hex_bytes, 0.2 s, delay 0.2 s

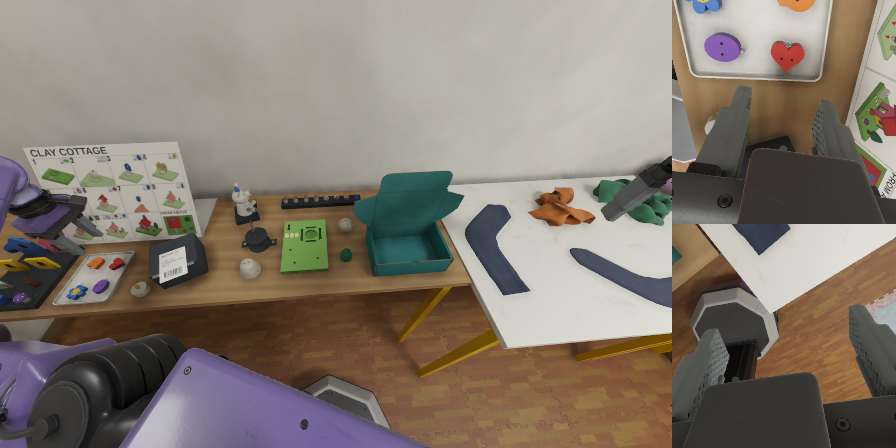R 517 273 247, 0 100 0, 95 0 -32, 94. L -656 477 348, 0 100 0, 6 0 100, 48. Base. Head 18 49. Camera 1404, 0 76 65, 100 0 0

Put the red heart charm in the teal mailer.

8008008008008008000008098008127F97F97EF7BF800800800800800
